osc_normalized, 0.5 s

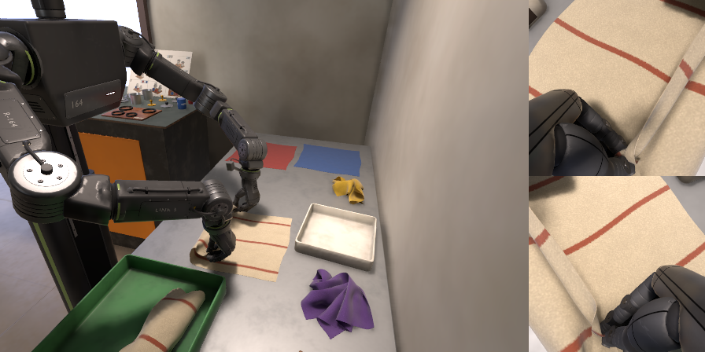R 480 -106 841, -61 0 -79, 74 34 -58, 0, tips 11 37 105, 19 42 105, 5 43 108, -11 38 102, -23 40 92. L 479 90 840, -62 0 -79, -74 33 58, 0, tips 12 -32 105, 16 -42 105, 2 -38 106, -11 -38 102, -24 -40 92. Base. Camera 755 -643 1383, -22 85 -48, 97 26 3

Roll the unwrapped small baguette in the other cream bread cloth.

[0.000, 0.000, 0.000, 0.000, 0.000, 0.000, 0.15, -0.016, -0.275, 0.059, 0.007, 0.222, 0.036, -0.004, 0.178, 0.022, -0.006, 0.135, -0.001, -0.011, 0.131, 0.001, 0.000, 0.000, 0.000, 0.000, 0.000, 0.000, 0.17, -0.015, 0.251, 0.066, 0.010, -0.221, 0.040, -0.008, -0.189, 0.025, 0.003, -0.138, 0.003, -0.004, -0.141, 0.001, 0.000, 0.000, 0.000]
